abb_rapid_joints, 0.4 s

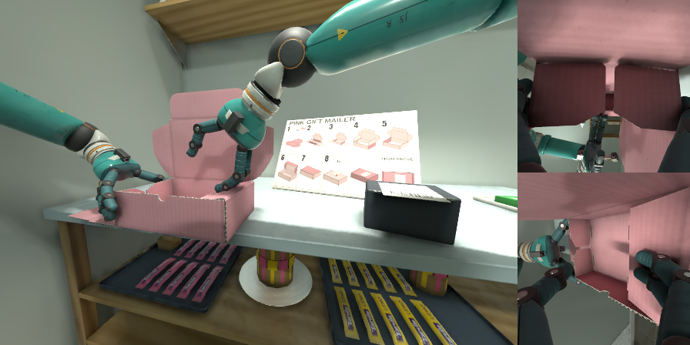R joints 127 36 -89 98 -93 33 10, 492 203 911, 17 70 -70, 0 -71 -71, 76, tips 0 -47 146, 12 46 146, -12 45 147. L joints 92 96 -88 83 -17 70 -19, 491 345 836, 1 -81 -59, 100 1 0, 126, tips 0 93 133, 12 -86 139, -12 -90 136. Torso joints 367. Base. Head 14 8. Camera 182 22 949, 96 24 -14, 24 -97 0
T_ROB_R: MoveAbsJ [126.9,36.1,-89.1,97.6,-93.4,32.9,9.6], vmax, fine, tool0;
T_ROB_R: g_MoveTo 75.5;
T_ROB_R: Set_thumb [0.0,-46.7,145.8];
T_ROB_R: Set_index [11.5,46.4,146.4];
T_ROB_R: Set_middle [-11.5,45.5,147.1];
T_ROB_L: MoveAbsJ [91.5,95.5,-88.3,82.5,-17.1,70.2,-18.6], vmax, fine, tool0;
T_ROB_L: g_MoveTo 126.1;
T_ROB_L: Set_thumb [0.0,92.8,133.3];
T_ROB_L: Set_index [11.5,-86.5,138.5];
T_ROB_L: Set_middle [-11.5,-90.2,136.4];
Set_torso [366.6];
Set_base [0.0,0.0,0.0];
Set_head [14.0,8.0];

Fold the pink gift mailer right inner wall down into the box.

T_ROB_R: MoveAbsJ [124.5,43.9,-86.4,104.0,-94.0,28.7,9.1], vmax, fine, tool0;
T_ROB_R: g_MoveTo 79.0;
T_ROB_R: Set_thumb [0.0,-46.8,145.7];
T_ROB_R: Set_index [11.5,46.5,146.3];
T_ROB_R: Set_middle [-11.5,52.2,146.3];
T_ROB_L: MoveAbsJ [91.6,95.5,-88.3,82.6,-17.2,70.1,-18.3], vmax, fine, tool0;
T_ROB_L: Set_thumb [0.0,92.0,133.8];
T_ROB_L: Set_index [11.5,-86.9,138.3];
T_ROB_L: Set_middle [-11.5,-88.4,137.6];
